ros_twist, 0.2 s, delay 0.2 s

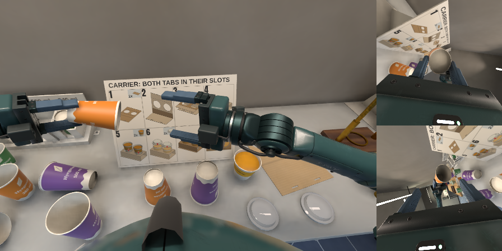R 402 -1 288, 46 88 -13, -12 -9 -99, 97. L 449 232 276, 42 -88 -24, -4 -28 96, 51. Base. Head -6 46. Camera 110 -8 558, 69 -7 -72, -10 -100 0

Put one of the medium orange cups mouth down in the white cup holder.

right_twist: {linear: {x: -0.041, y: -0.047, z: -0.049}, angular: {x: -0.63, y: -0.14, z: 0.32}}
right_gripper: {position: 0.091}
left_twist: {linear: {x: 0.078, y: 0.201, z: -0.029}, angular: {x: 0.65, y: -0.09, z: 0.09}}
left_gripper: {position: 0.050}
cmd_vel: {linear: {x: 0.000, y: 0.000}, angular: {z: 0.00}}
head: {pan: 0.00, tilt: 0.00}
